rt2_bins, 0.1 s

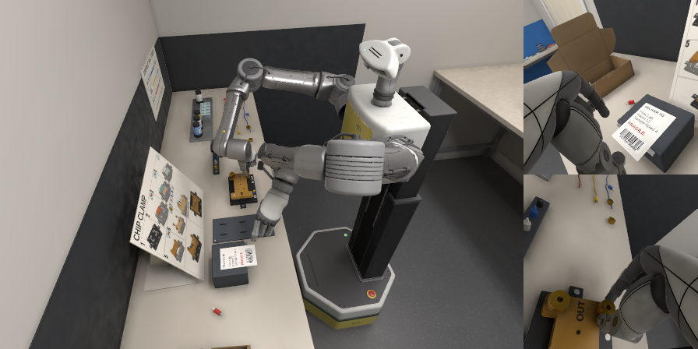R 521 -122 55, 0 0 -100, -38 -92 0, 7, tips 16 34 134, 17 67 135, 7 48 69, -11 45 61. L 524 279 162, 31 2 -95, -40 -90 -15, 34, tips 14 -16 125, 16 -86 127, 7 -47 80, -11 -43 71. Base. Camera 571 818 891, -9 -73 -67, -99 14 -2

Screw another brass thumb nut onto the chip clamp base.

0 128 128 128 128 129 88 255 128 128 128 128 128 128 128 128 128 128 128 128 128 128 128 128 128 128 171 128 128 128 128 128 128 128 128 128 128 128 128 128 128 128
